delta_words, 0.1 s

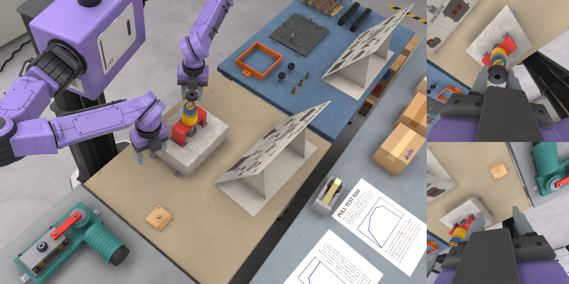R -105 955 601, -1 100 0, -85 0 -52, 62. L 7 962 845, 0 100 1, -100 0 0, 40. Base. Camera 1237, 7 82 56, 100 -8 0

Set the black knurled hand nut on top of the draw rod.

R up 1 away 1 L left 3 down 4 near 17 ccw 1 close 10 B500500500
